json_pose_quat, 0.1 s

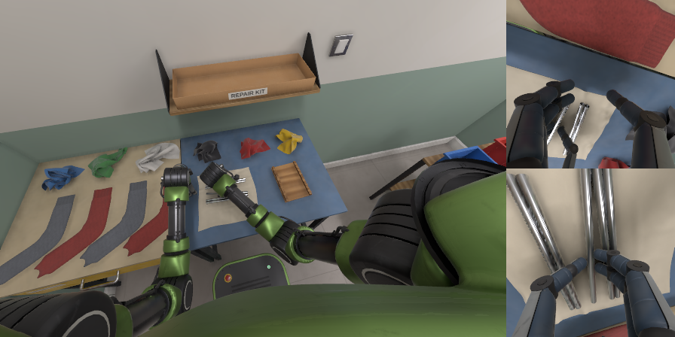R 488 35 800, -14 -1 -99, -98 16 14, 10, tips 0 -14 146, 12 13 147, -12 13 147. L 530 181 842, 6 0 -100, 98 21 6, 46, tips 0 32 146, 12 -31 147, -12 -31 146. Base. Camera 100 -15 1604, 51 -12 -85, -23 -97 0
{"right": {"position": [0.488, 0.035, 0.800], "rotation": [0.055, 0.647, -0.759, -0.043], "gripper": 0.010, "thumb": [0.000, -0.014, 0.146], "index": [0.012, 0.013, 0.147], "middle": [-0.012, 0.013, 0.147]}, "left": {"position": [0.530, 0.181, 0.842], "rotation": [0.022, 0.629, 0.777, 0.018], "gripper": 0.046, "thumb": [0.000, 0.032, 0.146], "index": [0.012, -0.031, 0.147], "middle": [-0.012, -0.031, 0.146]}, "base": [0.000, 0.000, 0.000]}

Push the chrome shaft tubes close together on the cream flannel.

{"right": {"position": [0.485, 0.036, 0.800], "gripper": 0.001, "thumb": [0.000, -0.011, 0.146], "index": [0.012, 0.008, 0.147], "middle": [-0.012, 0.007, 0.147]}, "left": {"index": [0.012, -0.031, 0.146]}}
